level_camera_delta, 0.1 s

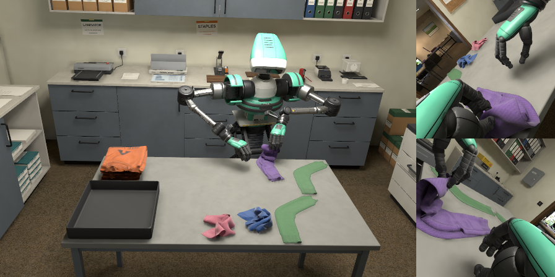R 238 958 1728, 32 93 -20, 79 -38 -48, 20, tips 15 29 124, 21 65 125, 4 65 125, -12 65 121, -28 68 110. L 398 921 1805, -10 98 -18, 43 21 88, 0, tips 19 -44 122, 23 -61 127, 4 -56 125, -13 -50 122, -28 -52 109. Base. Camera 1012, 1 44 90, 100 -3 0

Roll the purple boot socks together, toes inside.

R500500500500500500501t500500500i500500500m500500500r500501500l500500500 L507510503498500500500t500476488i497523491m501508496r500499500l500500500 B500500500
